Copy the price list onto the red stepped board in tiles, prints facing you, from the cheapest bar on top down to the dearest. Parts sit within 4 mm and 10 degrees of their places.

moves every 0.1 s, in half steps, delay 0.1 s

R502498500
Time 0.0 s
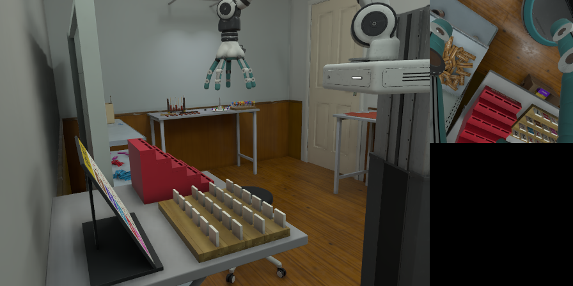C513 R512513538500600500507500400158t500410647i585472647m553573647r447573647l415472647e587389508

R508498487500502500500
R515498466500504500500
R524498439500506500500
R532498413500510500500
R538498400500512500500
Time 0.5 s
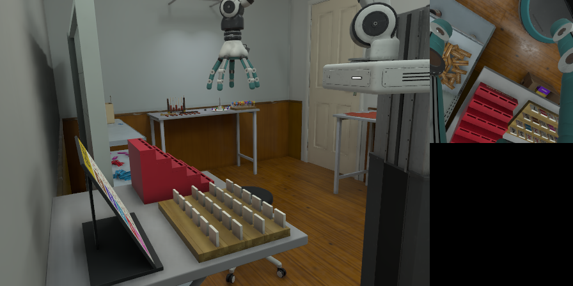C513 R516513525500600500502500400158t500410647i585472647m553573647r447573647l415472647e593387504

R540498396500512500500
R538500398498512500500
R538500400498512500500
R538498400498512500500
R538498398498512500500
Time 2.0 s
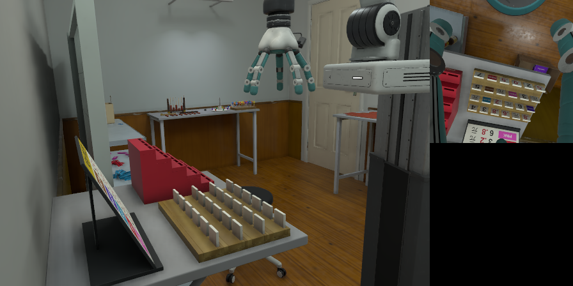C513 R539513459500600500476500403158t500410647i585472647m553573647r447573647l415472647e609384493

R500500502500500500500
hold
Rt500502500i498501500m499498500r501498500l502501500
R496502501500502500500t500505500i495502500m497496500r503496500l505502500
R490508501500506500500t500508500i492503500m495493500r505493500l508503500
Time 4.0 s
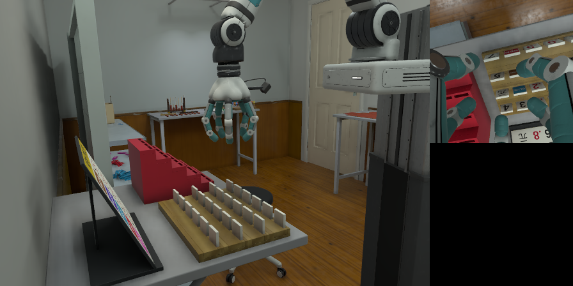C513 R505544451500600500430500428066t500452647i536488647m522530647r478530647l464489647e565403476

R455542492500520502500t500511499i494502499m497495499r503495499l506502499
R457540490500520500500t500511499i495502499m497495499r503495499l505502499
R457540490498520500500t500511500i494502500m496495500r504495500l506502500
R455542490498520502500t500511500m497496500r503496500
R457542492500520502500t500510500i495501500m497496500r503496500l505501500
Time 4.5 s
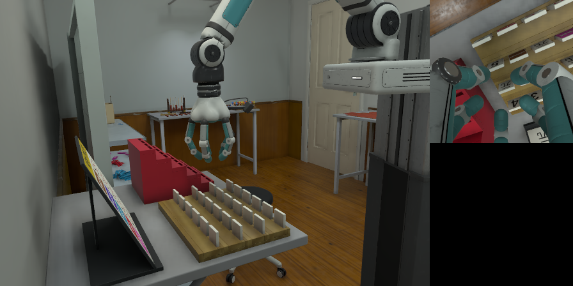C513 R493555448501600500419501441045t500468647i528491647m518524647r482524647l472491647e555413473

R461542493500520502500t500505500i495502500m497496500r503496500l505502500
R467540493500518502500t500505500i495502500m497496500r503496500l505502500
R476536497500516500500t500504498i493502497m496495497r504495497l507502497
R486530498500512500500t500514493i481506490m488484490r512484490l519506490
R496520499t500503499i495501498m497496498r503496498l505501498
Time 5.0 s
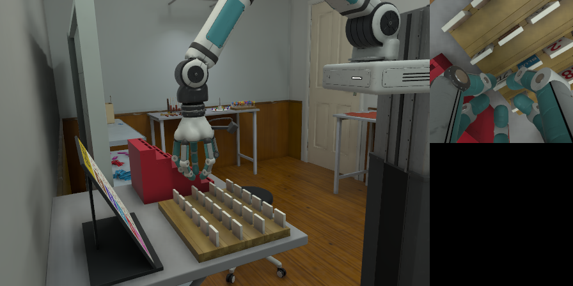C513 R484566446501600500410501456027t500478645i520494645m513517645r487517645l480494645e546425470

R502512502t500507497i490503495m494492495r506492495l510503495
Rt500493504i509497505m506508505r494508505l491497505
R502500502m505507505r495507505l491497505
hold
hold
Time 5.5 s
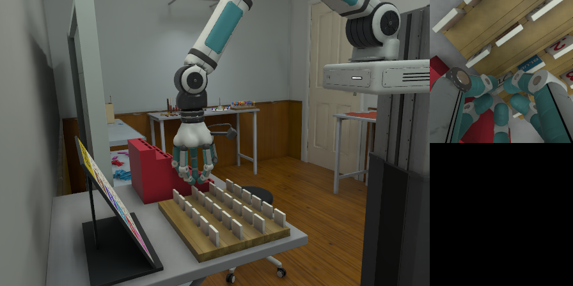C513 R483569446500600500410500457027t500478646i519493646m512517646r488517646l480493646e545428470

Ri502500501
hold
R503496504
R503494504
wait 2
R502500502
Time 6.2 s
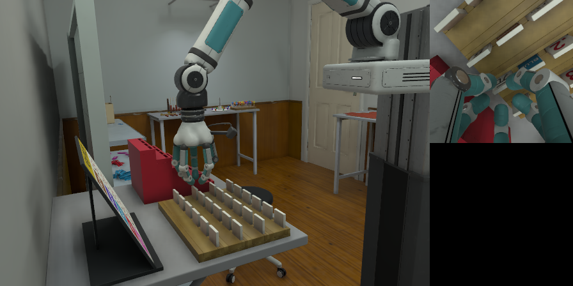C513 R483568446500600500410500457028t500477647i521493647m513518647r487518647l479493647e545428470

R502506502
R501514504
R501518504
R502518502
R502518500
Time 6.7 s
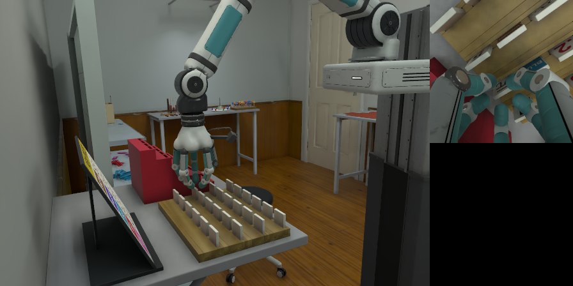C513 R483572446500600500410500457028t500477647i521493647m513518647r487518647l479493647e544429470

R502518500t500502500i498500500m499499500r501499500l502501500
R500512502t500505500i495502500m497496500r503496500l505502500
R500508502t500508500i492503500m495493500r505493500l506502500
Rt500505500i495502500m497496500r503496500l505502500
Rt500505500i494502500m499499500r501499500l506502500
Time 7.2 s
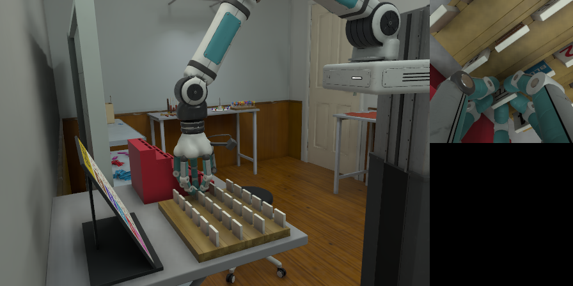C513 R483576446500600500410500457017t500484647i516494647m510514647r490514647l484494647e542433469

Rt500501499i497502498m498497498r502497498l503502498
Rt500503498i493503496m495493496r505493496l507503496
Rt500506496i490504493m493489493r508489493l510504493
R502496502t500506496i489505493m492488493r508488493l510505493
R502486502t500503499i494504497m496493496r504493496l505504497
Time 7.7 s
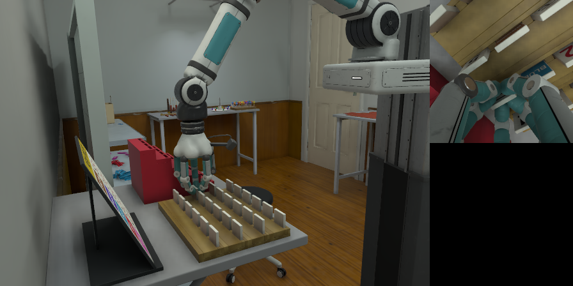C513 R483576446500600500410500457011t500488645i512494645m507512646r493512646l488494645e542433469

R504474503t500499501i499503499m499497498r501497498l501502499
R505456505
R507442509l501503499
R512430532496500499500
R516432561
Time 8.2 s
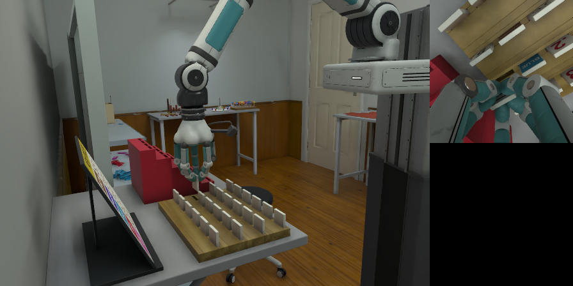C513 R484564449500600499410500457012t500487645i512494646m508513646r492512646l488494645e547423472

R508450588494500499500
R496474604494500497500
R485492613494500497500
R481500612
R481504610496502499500
